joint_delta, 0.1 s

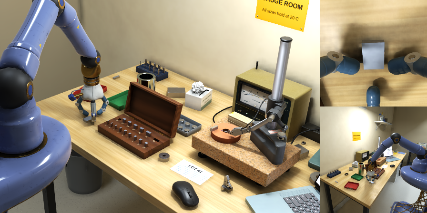R joints -37 59 -13 90 21 33 -43, 505 238 9, 0 0 -100, 57 82 0, 38, tips 0 -27 133, 24 14 133, -23 13 133. Torso joints 573. Base. Camera -464 -1042 942, 64 60 -48, 70 -71 3

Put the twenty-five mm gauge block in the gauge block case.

R503513505496502488498501t500500500i500500500m500500500 B500500500
